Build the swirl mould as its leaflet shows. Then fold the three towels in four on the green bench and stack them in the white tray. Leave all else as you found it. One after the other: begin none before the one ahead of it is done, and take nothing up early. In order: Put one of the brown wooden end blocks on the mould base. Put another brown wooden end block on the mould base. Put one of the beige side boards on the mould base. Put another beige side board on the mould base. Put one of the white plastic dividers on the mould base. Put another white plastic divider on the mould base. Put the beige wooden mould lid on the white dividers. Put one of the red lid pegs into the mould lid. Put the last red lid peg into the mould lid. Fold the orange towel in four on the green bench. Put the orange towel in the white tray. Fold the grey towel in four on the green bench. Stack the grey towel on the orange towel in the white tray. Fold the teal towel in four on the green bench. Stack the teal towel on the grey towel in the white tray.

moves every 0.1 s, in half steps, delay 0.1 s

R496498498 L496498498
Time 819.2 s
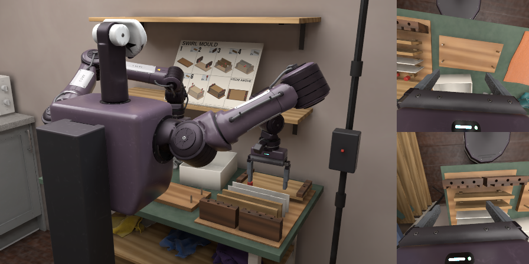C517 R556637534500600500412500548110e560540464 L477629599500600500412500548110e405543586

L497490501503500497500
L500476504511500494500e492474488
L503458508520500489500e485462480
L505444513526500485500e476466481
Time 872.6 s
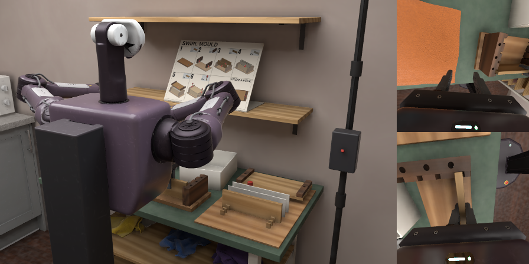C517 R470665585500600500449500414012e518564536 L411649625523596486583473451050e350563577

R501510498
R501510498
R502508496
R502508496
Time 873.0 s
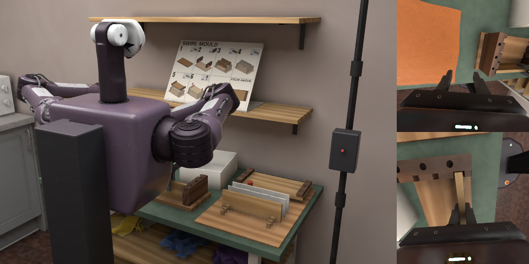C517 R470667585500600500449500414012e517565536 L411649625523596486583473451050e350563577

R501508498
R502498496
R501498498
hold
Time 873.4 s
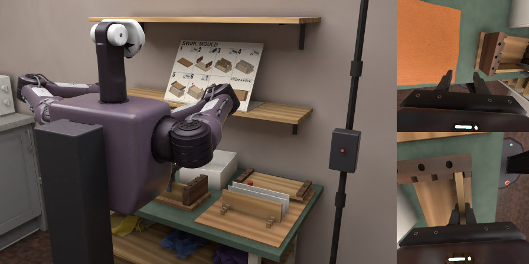C517 R471668585500600500449500414012e518566536 L411649625523596486583473451050e350563577

hold
hold
hold
R501498498500500500517
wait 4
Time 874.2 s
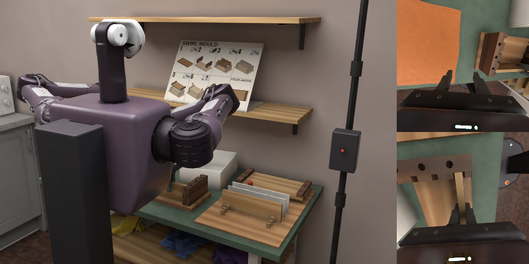C517 R470668585500600500449500414012e517566536 L411649625523596486583473451050e350563577

hold
hold
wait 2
R500480496
R502456496
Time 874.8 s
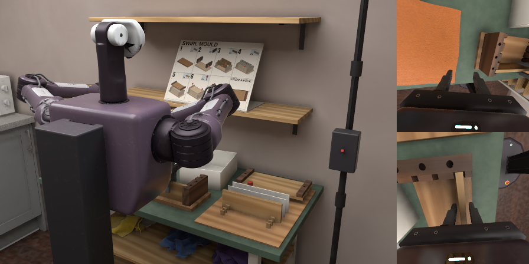C517 R470668585500600500449500414029e517566537 L411649625523596486583473451050e350563577

R510438493
R521430487
R543446482
R566470474
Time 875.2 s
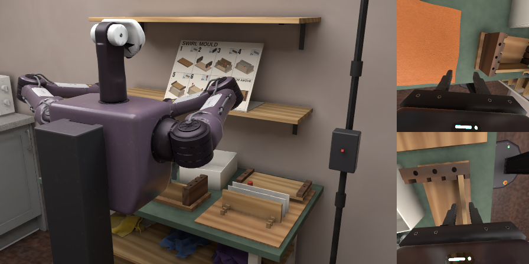C517 R472655584500600500449500414029e521559534 L411649625523596486583473451050e350563577

R576486470500500500500e554482467
R579494469e553486464
R580500467e554494462
R579500469e550496461
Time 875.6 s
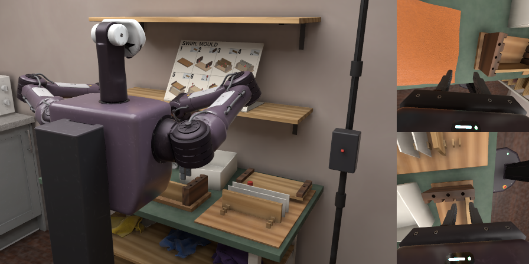C517 R488651579500600500449500414029e534555526 L411649625523596486583473451050e350563577

R579498469e546494459
R579498469
R579500469
R578500467
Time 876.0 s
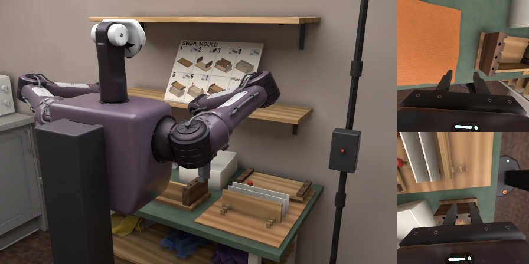C517 R506651572500600500449500414029e546553515 L411649625523596486583473451050e350563577

R578498467
R580498467e532496453
R580500467e526494455
R578500467
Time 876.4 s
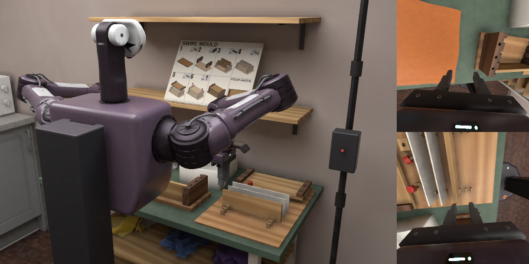C517 R524651566500600500449500414029e555553504 L411649625523596486583473451050e350564577

R578498467
R578500467
R576506466
R572516466
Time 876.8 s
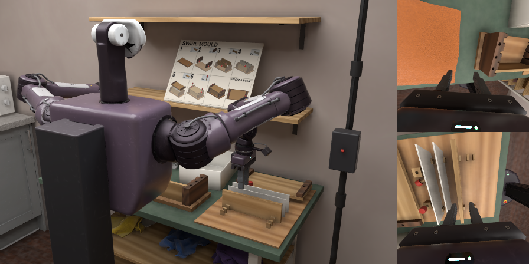C517 R541652559500600500449500414029e561553493 L411649625523596486583473451050e350564577

R559536471e520536474
R545556478e516542488
R525564487e511544500
R506560496e507544510
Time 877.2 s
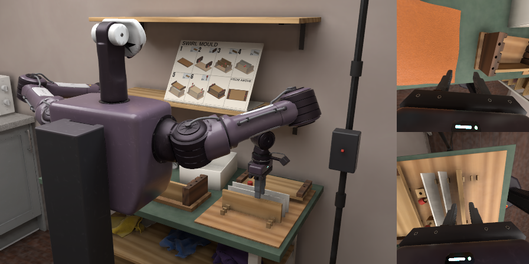C517 R555660553500600500449500414029e565560486 L411649625523596486583473451050e350563577

R498546499503500499500e501528512
R498530499
R499514497
R500504496500500500500
